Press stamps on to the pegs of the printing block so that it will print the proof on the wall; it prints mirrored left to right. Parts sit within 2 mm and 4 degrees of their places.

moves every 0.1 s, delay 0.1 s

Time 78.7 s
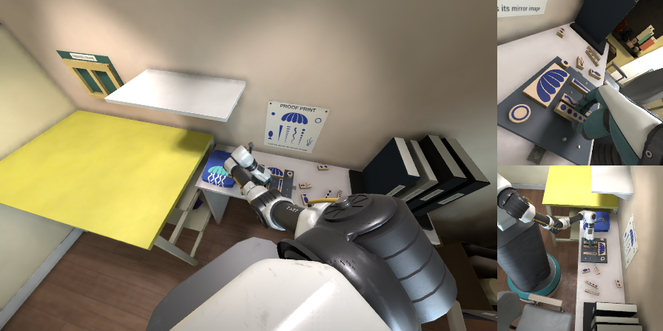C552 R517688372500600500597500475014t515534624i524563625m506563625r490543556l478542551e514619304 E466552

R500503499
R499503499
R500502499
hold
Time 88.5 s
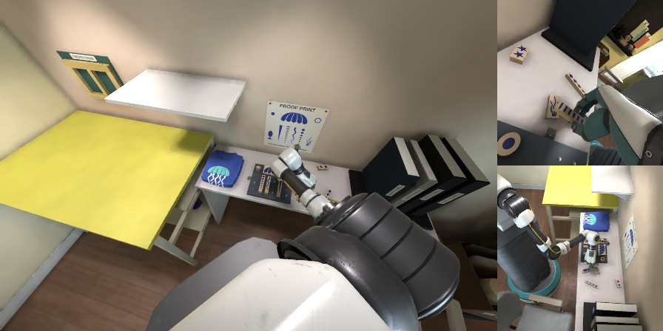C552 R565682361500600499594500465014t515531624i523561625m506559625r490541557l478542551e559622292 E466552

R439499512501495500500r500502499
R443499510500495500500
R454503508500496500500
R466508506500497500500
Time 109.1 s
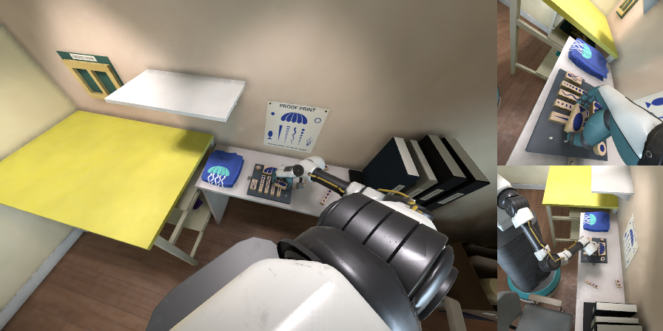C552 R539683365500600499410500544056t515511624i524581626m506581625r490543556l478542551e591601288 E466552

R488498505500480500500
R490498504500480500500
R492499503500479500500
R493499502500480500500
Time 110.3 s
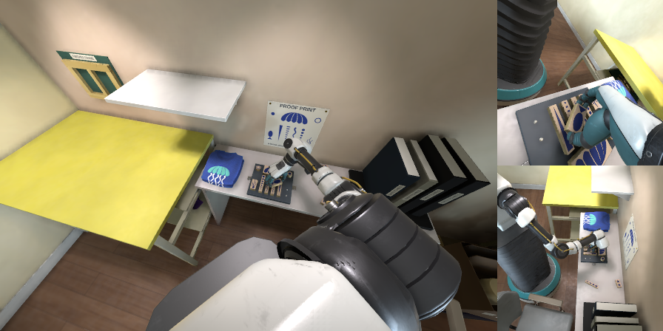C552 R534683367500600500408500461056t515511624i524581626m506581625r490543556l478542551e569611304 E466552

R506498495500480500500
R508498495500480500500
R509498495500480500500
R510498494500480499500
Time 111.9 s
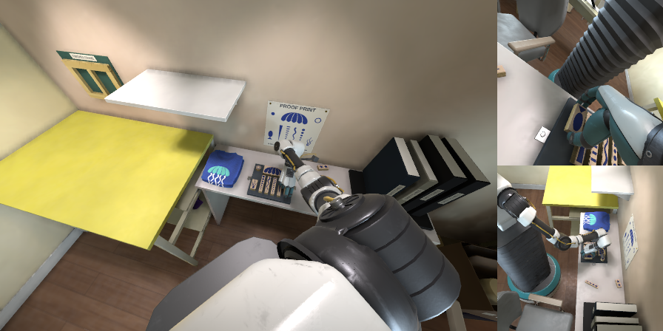C552 R549688359500600499476499403056t515511624i524581626m506581625r490543556l478542551e553613310 E466552

hold
hold
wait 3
R500497498
hold
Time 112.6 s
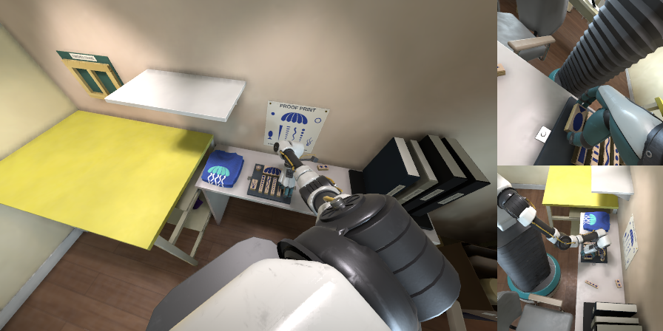C552 R549689359500600499475499403056t515511624i524581626m506581625r490543556l478542551e552614311 E466552

hold
hold
R501499497501501500500
R502499495502502500500
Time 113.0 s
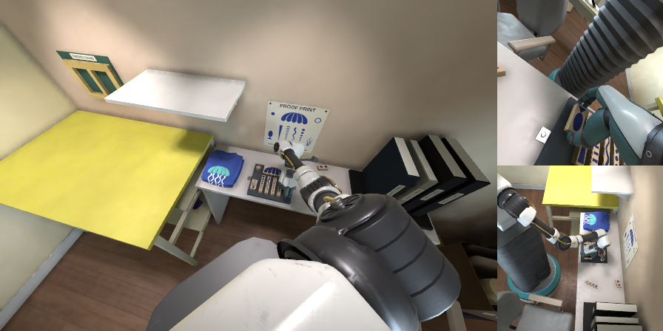C552 R549689359500600499475499403056t515511624i524581626m506581625r490543556l478542551e553614310 E466552

R502500495
R501500497501501501500
R499501499
R499502499
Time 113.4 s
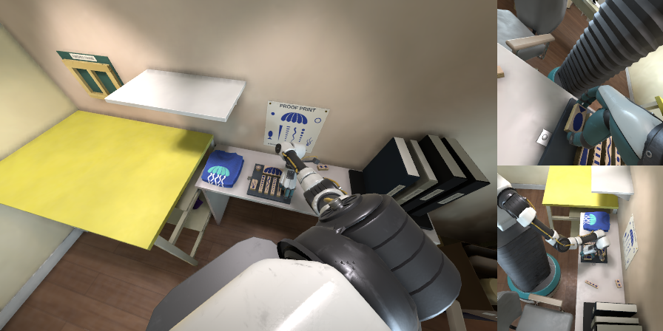C552 R549689358499600501473501404056t515511624i524581626m506581625r490543556l478542551e555614308 E466552

R499504499
R499505498
R498506498
R498508498
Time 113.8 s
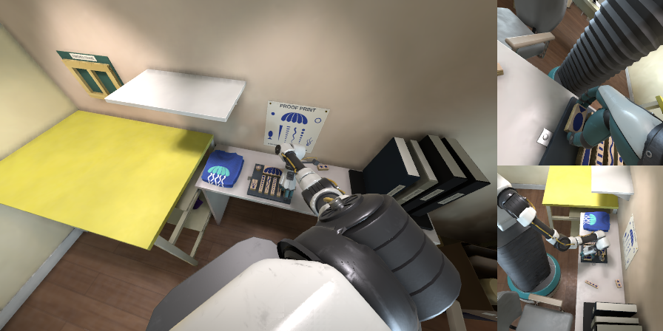C552 R549692358499600501473501404056t515511624i524581626m506581625r490543556l478542551e554614309 E466552

R498507498
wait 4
R500501498t500510499i499496499m500496499
R500500499t500499500i500499500m500499500
R501499499t500498500i500502500m500502500
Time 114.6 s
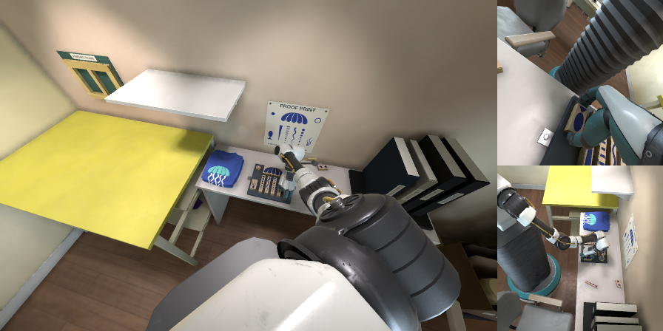C552 R549693358499600501473501404056t515510624i524581625m506581625r490543556l478542551e552614310 E466552

R500498499t500496500i500504500m500504500
R500497499t500496500i500507500m500506500r500499502l500499501
R500494499r500498506l500500503
R500486499t500499500r500499504l500499504
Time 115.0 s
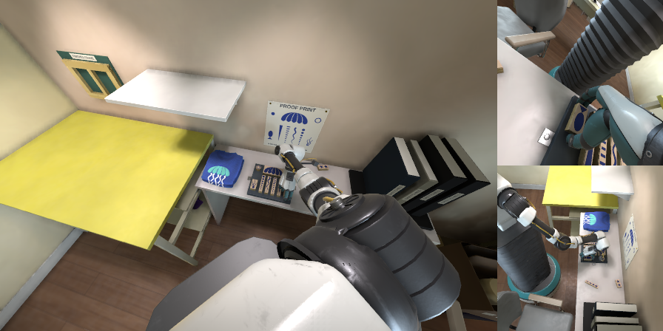C552 R549693358499600501473501404066t515506624i524586625m506586625r490543557l478541552e552614310 E466552

R500479497i499500500r500497504
R501473491t500501500i500499500r500498504l501498504
R501470483i500499500r500499505
R502468472l501499503
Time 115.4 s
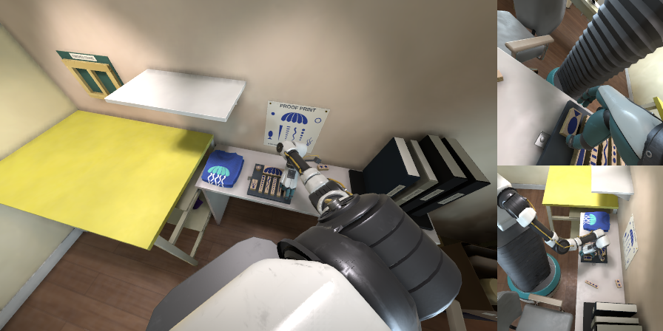C552 R550685356499600501473501404067t515506624i524588625m506588625r490540563l478540557e559614306 E466552

R502469464l500500502
R502473465
R501479473l500500501
R500486484
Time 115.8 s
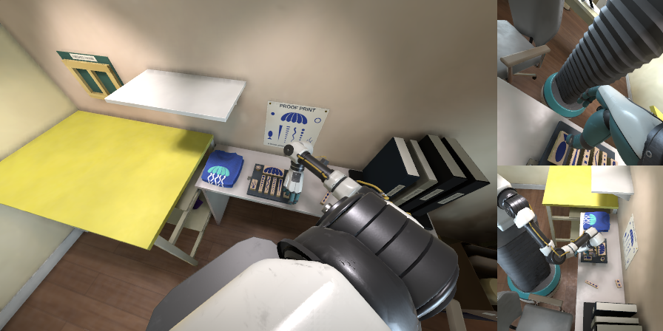C552 R550674344500600502474502404067t515506624i524587625m506588625r490540566l478539559e580607298 E466552

R499491493
R499494499
hold
hold
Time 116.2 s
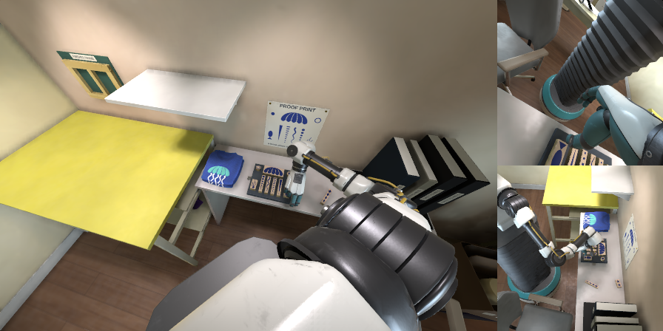C552 R551671341499600501473501404067t515506624i524587625m506588625r490540566l479539560e586601297 E466552

R499498500
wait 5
R499499500
hold
hold
hold
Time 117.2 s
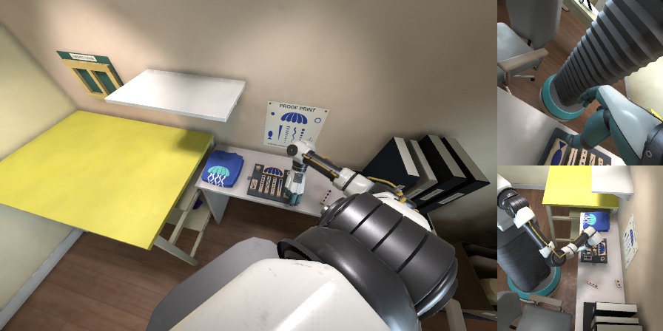C552 R551671341499600501473501404067t515506624i524587625m506588625r490540566l479539560e586602297 E466552

hold
hold
hold
hold
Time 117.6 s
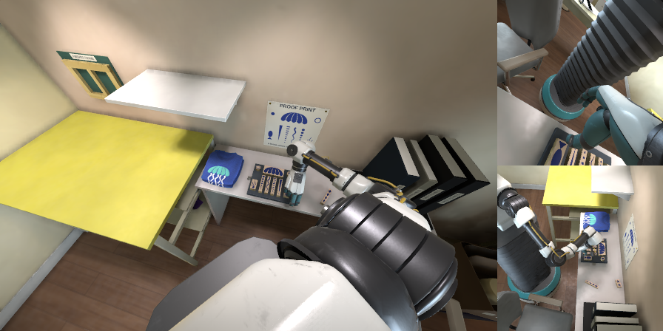C552 R551671341499600501473501404067t515506624i524587625m506588625r490540566l479539560e586602297 E466552

hold
hold
hold
hold
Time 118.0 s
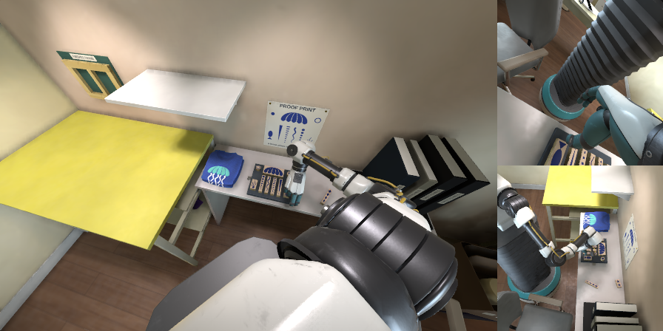C552 R551671341499600501473501404067t515506624i524587625m506588625r490540566l479539560e586602297 E466552

done
